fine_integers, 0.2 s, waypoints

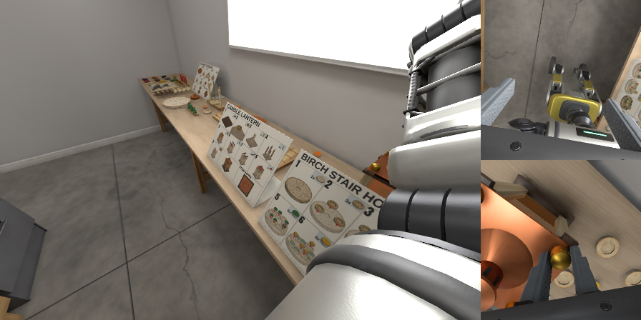R 54 -717 1045, 0 0 -100, -64 -77 0, 24. L 305 152 1414, 0 0 -100, 0 -100 0, 110. Base. Head -35 40. Camera 110 -49 1372, 63 -44 -64, -57 -82 0
5393,-71713,104524,29550,-10624,-31,2431,30505,15244,141419,-31410,-7,9,11000,0,0,0,-6091,6964

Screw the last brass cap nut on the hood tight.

5396,-71800,104548,26287,-17187,-35,0,30582,15252,141417,-31408,-6,19,11000,71,-3,1,-6082,6962
